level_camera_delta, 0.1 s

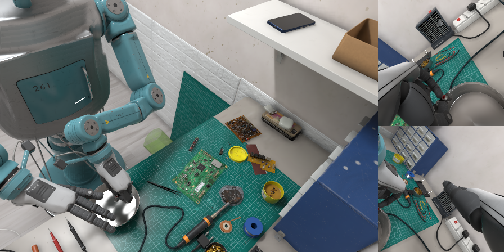R -199 587 232, 25 96 -8, 92 -26 -30, 30, tips 55 104 74, 27 145 95, 5 153 102. L -134 688 337, 2 100 -5, -84 5 55, 1, tips 17 -35 107, 19 -58 108, 6 -45 63. Camera 1500, 7 74 67, 100 -9 0

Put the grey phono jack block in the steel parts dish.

R500500500500500500499t500500500i500500500m500500500 L484518493506500503499t502487492i502512493m500501501
